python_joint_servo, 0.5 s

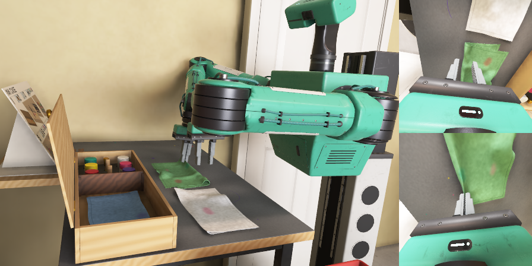R joints 112 52 -121 135 82 -69 163, 433 -211 27, 14 2 -99, 98 16 14, 2. L joints 93 13 -91 117 92 -88 23, 399 -43 71, 0 -1 -100, 99 16 0, 31. Torso joints 557. Base. Camera 632 881 351, -22 -96 -20, -98 21 6
right.servo_j([1.956, 0.904, -2.118, 2.353, 1.430, -1.197, 2.847])
right.gripper.move(0.002)
left.servo_j([1.624, 0.233, -1.583, 2.044, 1.613, -1.541, 0.395])
left.gripper.move(0.031)
torso.move(0.557)
base.move(0.000, 0.000, 0.000)

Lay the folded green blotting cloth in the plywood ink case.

right.servo_j([1.956, 0.904, -2.118, 2.353, 1.429, -1.196, 2.848])
right.gripper.move(0.000)
left.servo_j([1.628, 0.236, -1.579, 2.040, 1.621, -1.545, 0.389])
left.gripper.move(0.034)
